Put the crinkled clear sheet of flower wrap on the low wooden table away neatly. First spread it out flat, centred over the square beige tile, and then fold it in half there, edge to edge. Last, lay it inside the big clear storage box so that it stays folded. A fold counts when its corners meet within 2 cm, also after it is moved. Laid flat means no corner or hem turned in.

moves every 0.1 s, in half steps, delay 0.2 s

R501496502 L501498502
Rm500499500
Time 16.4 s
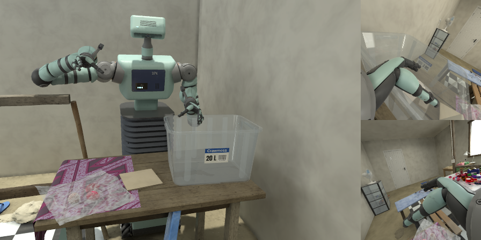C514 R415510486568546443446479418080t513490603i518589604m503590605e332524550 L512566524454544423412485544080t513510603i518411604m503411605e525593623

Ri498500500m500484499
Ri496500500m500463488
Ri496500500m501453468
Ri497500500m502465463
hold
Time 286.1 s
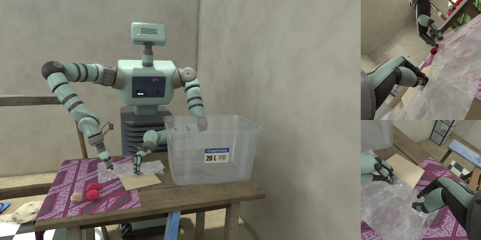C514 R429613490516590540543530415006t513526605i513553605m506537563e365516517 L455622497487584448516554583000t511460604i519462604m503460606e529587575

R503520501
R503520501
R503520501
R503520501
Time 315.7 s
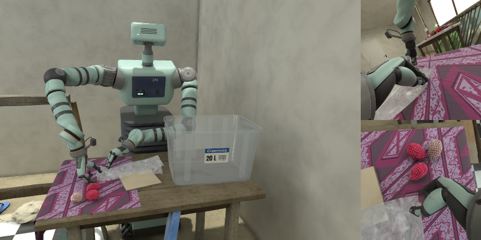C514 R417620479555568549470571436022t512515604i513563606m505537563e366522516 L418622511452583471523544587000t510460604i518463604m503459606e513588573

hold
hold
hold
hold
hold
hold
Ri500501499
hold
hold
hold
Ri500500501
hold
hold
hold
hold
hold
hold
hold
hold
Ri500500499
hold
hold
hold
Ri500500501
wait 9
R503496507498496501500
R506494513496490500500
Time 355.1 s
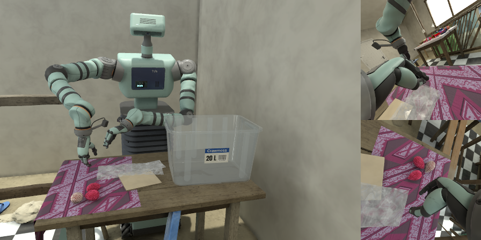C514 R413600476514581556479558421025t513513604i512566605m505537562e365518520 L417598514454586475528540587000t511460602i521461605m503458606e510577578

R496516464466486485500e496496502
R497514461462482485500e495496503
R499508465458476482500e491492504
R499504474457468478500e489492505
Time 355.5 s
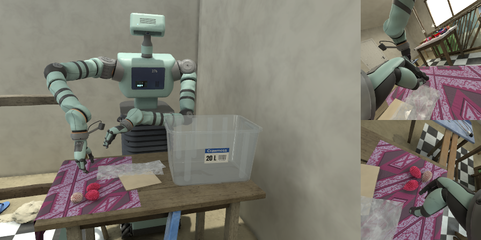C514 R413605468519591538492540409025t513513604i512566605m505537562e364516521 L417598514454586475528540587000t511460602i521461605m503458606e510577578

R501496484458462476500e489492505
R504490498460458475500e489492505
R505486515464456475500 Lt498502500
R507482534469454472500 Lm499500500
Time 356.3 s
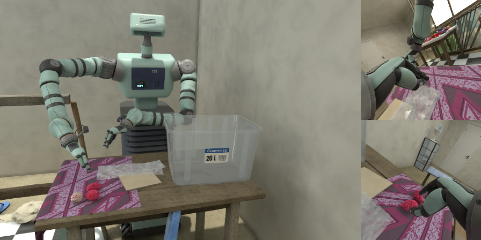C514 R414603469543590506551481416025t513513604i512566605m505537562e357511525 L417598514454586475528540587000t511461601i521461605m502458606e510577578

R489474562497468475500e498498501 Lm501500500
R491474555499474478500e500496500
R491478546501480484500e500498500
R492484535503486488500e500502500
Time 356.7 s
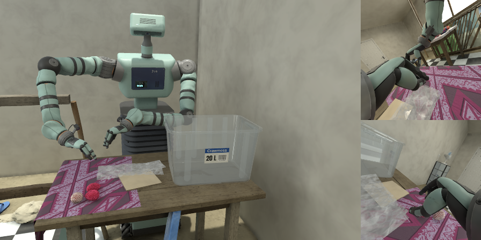C514 R412597483558581513566464434025t513513604i512566605m505537562e355509526 L417598514454586475528540587000t511461601i521460605m502458606e510578578

R496488520503492492500e502504499 Li500498500
R500494509e504502498
Re505506496
hold
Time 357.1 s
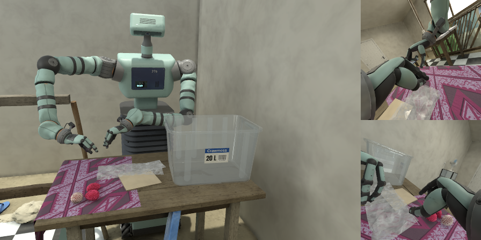C514 R410595489562576519568460439025t513513604i512566605m505537562e355509526 L417598514454586475528540587000t511461601i520461605m503458606e510577578

hold
R502504499499500498500t500499500 L499504498497502499500
R501518497498498496500t500498500i500502500 L495512494496504495500
R501536493498494496500t500497500i500503500e510556493 L491524485495506494500
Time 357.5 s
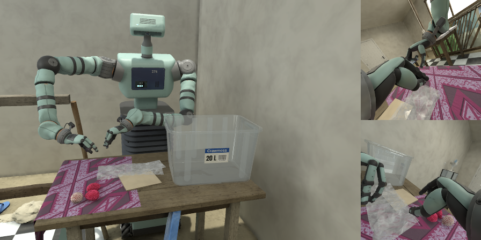C514 R411595489562576520568460439025t513513604i512566605m505537562e355510526 L417598514454586475528540587000t511461601i520461604m503458606e510577578

R503550488497492495500i500502500e512576497 L486534480492510493500t498501500
R503554488497494495500t500497500i500503500e518584496 L485538478491512491500i502497501
R504550489497494495500e522578501 L485536478491510491500
R504538494498496496500t500498500 L489530485494508492500e479480479
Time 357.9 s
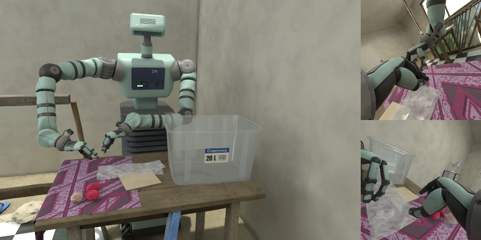C514 R411604487564573522569456443029t513511604i512568605m505537562e358524525 L414605510457587474536543583000t511461601i520461604m503458606e507574574

R504528500499498498500 L494524492495506494500e486482480
R505522502t500499500 L496518495e489488485
R506520504 L497518499499502498500e489492492
R506518504 L500516500e491494495
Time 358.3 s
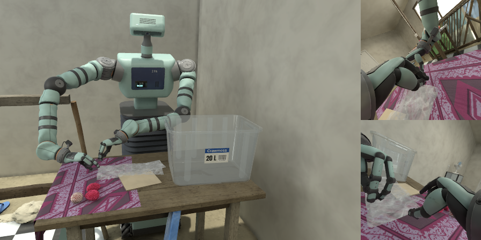C514 R412613485566572524570454445032t512509605i512570605m505537562e362534525 L412612507461588472543544579000t511461601i521460605m503458606e504571571

R506512504 L503512501i500498501e494496496
R502506504 L502506504e496496497
L501500502i500499500
hold
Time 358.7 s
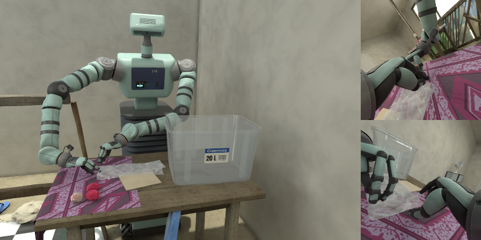C514 R413617486566572523570454445032t512508605i512570605m505537562e363537525 L412616506461588472543544579000t511461601i521459605m503458606e503571570

hold
hold
Re513500494
Re521498488
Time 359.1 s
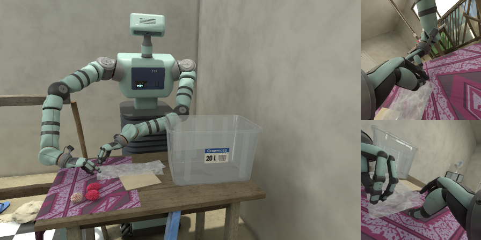C514 R412618486566572523570454445032t512508605i512570605m505537562e363538525 L412616506461588472543544579000t511461601i521459605m503458606e503571570

R504496503e523498487 Li499500500
Re518500492
Li499501500
hold
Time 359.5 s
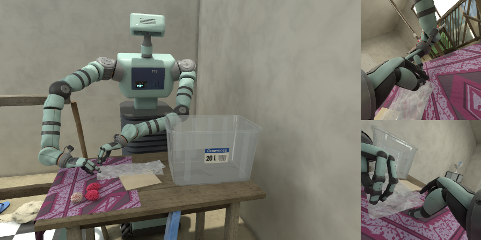C514 R413618486566572523570454445032t512508605i512570605m505537562e367536523 L412616506461588472543544579000t511461601i521459605m503458606e503571570

hold
hold
R502496504500504500500
R502496504500506500500t500501500i500499500
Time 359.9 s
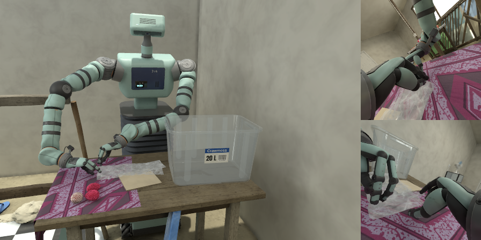C514 R413618486566572523570454445032t512508605i512570605m505537562e367536523 L412616506461588472543544579000t511461601i520459605m503458606e503571570

R503496505502512499500t501505500i501495500m500500499e482500508
R506498508503518501500t500502500i500498500m500499500
R508496507504524500500t500503500i500497500m500499500e471492514
R509496509506530499500t500507499i500493499m500500498
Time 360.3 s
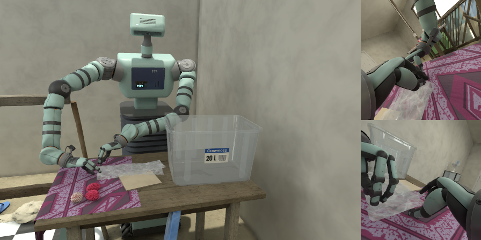C514 R413618486567571519565454440029t513511605i513567605m505537562e363535524 L412616506461588472543544579000t511461601i520459605m503459606e503571570

R507498510509530500500t500501500i500499500m500501500
R507498510510528502500t500505500i500495500m500501500
R508498507509526500500t500499500i500502500m500500501
R505498506509520500500i500501500 Lt498500500
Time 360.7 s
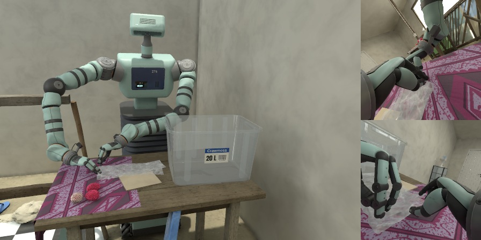C514 R415618487570571509551459425023t513514604i513564605m505537561e357532527 L412616506461588472543544579000t511461601i520459605m503459606e503571570

R503496505507512501500
R503496505504508500500
R504496503 Lm500501499
hold
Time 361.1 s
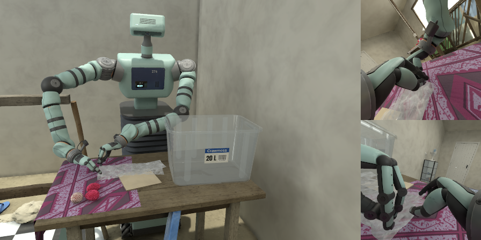C514 R416618488570571504541464417023t513514604i513564605m505537562e355532529 L412616506461588472543544579000t511461601i520459605m503459606e503571570

hold
hold
R501496502503500501500 Li499502499
R501496502507502501500
R501496502514502502500t500504500i500496500
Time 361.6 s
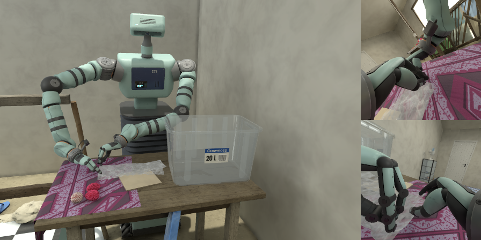C514 R416618488571571503540464415024t513514604i513564605m505537562e355531529 L412616506461588472543544579000t511461601i520459605m502459605e503571570

R503496501522502505500t501509499i501492499m500500498
R503498501528502507500t501512498i501489498m500500497
R503498501532502507500t500510498i501490498 Li500501500
R502498499535504508500t500505499i500495499m500500497e519482484
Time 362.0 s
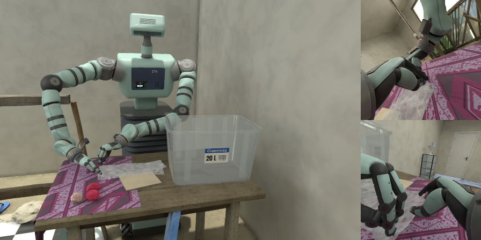C514 R416618488569571512539477411016t513519604i513559605m505537561e356528527 L412616506461588472543544579000t511461601i520460605m502459605e503571570

R502498499533504509500t500501500i500499500 Lt499498500i499506498m501505500
R501500502533504509500t500498501i500503501m500500499e522486485 Lt500493499i498509497m501506499
R501500502535502508500t500495502i500506502m500500502e524490485 Lt501492498i497508496m501506498
R501500502529502506500t499493502i499507502 Lt501491498i497506497
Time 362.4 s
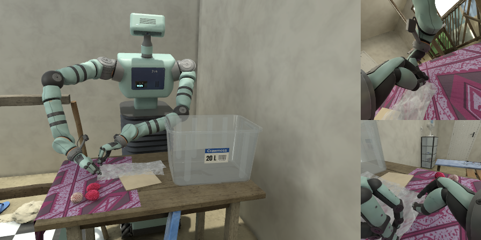C514 R416619488565570528537503407006t513526603i514553603m506537558e360524524 L412616506461588472543544579000t511461602i520461604m503460606e503570570

R501500502525504506500t500494501m500500504e525496486
R503498501518502505500i499503500
R501496502511500504500 Lt501492497
Rt500499500e504504498 Lt502492497i497505498
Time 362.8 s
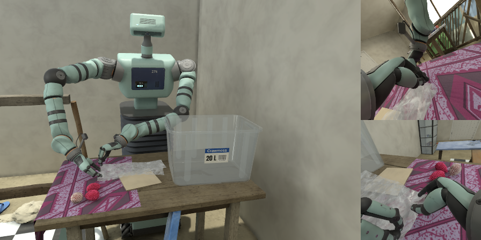C514 R416620489563566542535524409016t513519604i513560605m506536561e364522521 L412616506461588472543544579000t511459603i520463604m502460606e503571570

hold
Lt502492498m502506497
Li497507497
hold
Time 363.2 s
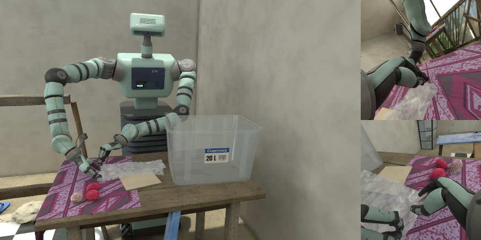C514 R416620489562565544535527410017t513518604i513560605m506537562e364522521 L412616506461588472543544579000t511459603i519462604m502460606e503571570

hold
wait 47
R502498504504502498500
R502498504506504499500t500499500i500501500
R501496502510506498500e502508499
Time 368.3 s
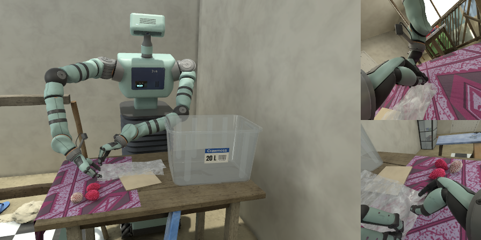C514 R416620489562565544535527410017t513518604i513560605m506537562e364522521 L412616506461588472543544579000t511460604i519462604m504459607e503571570

R501496502516506497500i500501500e503512501
R501498502521508497500t500499500
R501496502522510496500t500498500i500501500e510512498
R502498504522510494500
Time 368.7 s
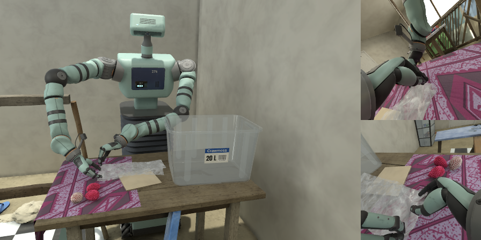C514 R416620489566559547531536412019t512518604i513561605m506537562e365523521 L412616506461588472543544579000t511460604i519462604m504459607e503570570

R499496503518508496500e503514501
R501496502513506499500
R501496502506504499500
hold
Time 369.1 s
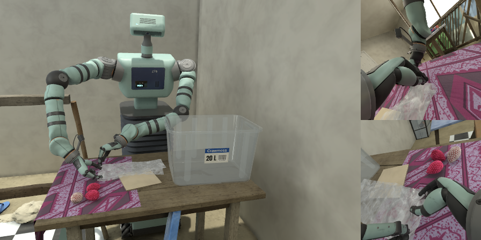C514 R416619489571549551527548416020t512516604i513562605m506537562e365525521 L412616506461588472543544579000t511460604i519462604m504459607e503570570

hold
R501496502500500500500t501499500
hold
hold
Rt501500500
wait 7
Rt501501501
hold
hold
hold
hold
hold
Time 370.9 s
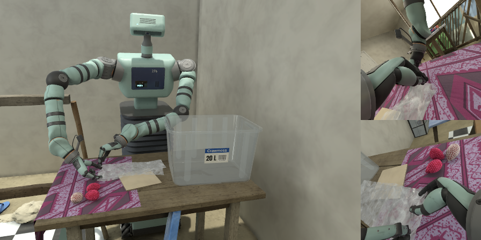C514 R416620489572548551526549417020t513517604i513562605m506537562e366525521 L412616506461588472543544579000t511460604i519462604m504459607e503570570

Rt500500499
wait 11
R501496502497498499500e495508503
R501494502496496500500e489510505
R498492501489492501500e490508507
R497488499482486500500t500501500e494506505 L501494502
R496488500478482499500t500500501e496506502 L503490505
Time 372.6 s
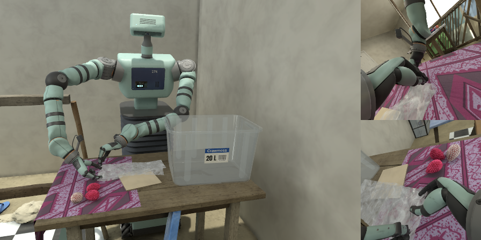C514 R416620489571548551528548417020t513517604i513562605m506537562e364526522 L412616506461588472543544579000t511460604i519462604m504459607e503571570

R496486497476480500500e495504503 L503484505e508494489
R495482494477484502500t500499500 L504480505e509490487
R490480493479490503500i500501500 L505478506
R485476492482500504500 L503478507t501503501i499499501m499501499
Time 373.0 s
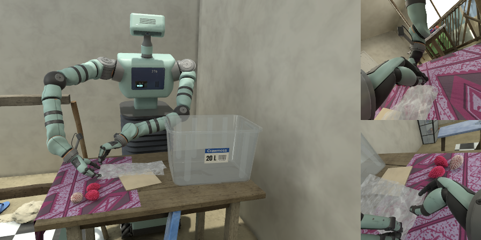C514 R415617488563558551540533414020t513517605i513562605m506537562e361525523 L412614507461588472543544579000t511460604i519462604m504459607e505570569

R481476491486508507500 L503482505t500504500i500496501m499498499
R478482490492514506500 L502488504
R478488490496518502500
R483492492500516500500 Li501498501
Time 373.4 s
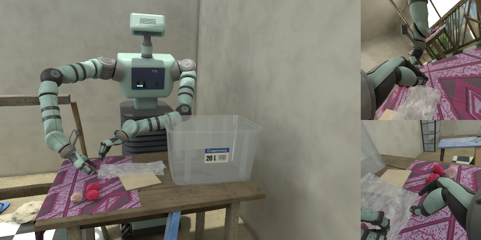C514 R411614485562566543537524410021t513516604i513563605m506537562e355521526 L412611507461588472543544579000t511460603i518460605m503458606e506569568

R490494498500510500500 Lt500502500
R496496500500504500500
Lt500502500i501499500
Lt500501500i501500500
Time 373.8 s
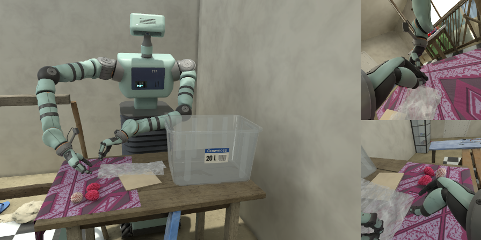C514 R407613483565567536528523407021t513516604i513563605m506537562e353520528 L412611507461588472543544579000t511460602i519459605m503457606e506569568

Lm499501500
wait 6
Lt500501500
hold
hold
hold
Lm501500499
hold
hold
R504490503 L508494507m500501500
R505482502 L516492515500498500500
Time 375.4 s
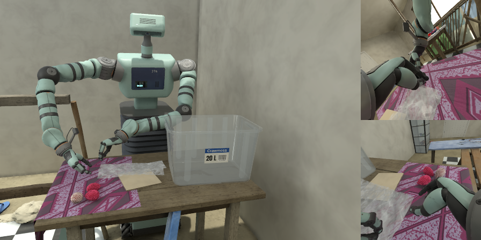C514 R407613483565566536528524407021t513516604i513563605m506537562e353520528 L412611507461588472543544579000t511461602i520460605m502457605e506569568

R513468500501500502500 L530490526500494500500t499501500
R524458500504500505500 L546490536500492500500
R543454502508500507500 L553490543500492500500e554522530
R559456503510500511500 L556494544500490500500e554522535
